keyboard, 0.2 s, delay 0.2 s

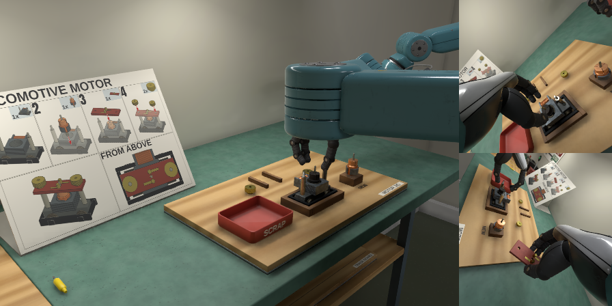R 348 347 1108, 0 100 0, -100 0 -6, 29, tips 14 25 124, 24 69 125, 7 69 125. L 184 359 886, 0 100 0, 69 0 -73, 35, tips 15 -22 124, 24 -72 125, 6 -73 125. Base. Camera 472, 0 36 93, 100 -1 0

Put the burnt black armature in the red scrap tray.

R> x15 thumb 1 0 -1 L> f8 x1
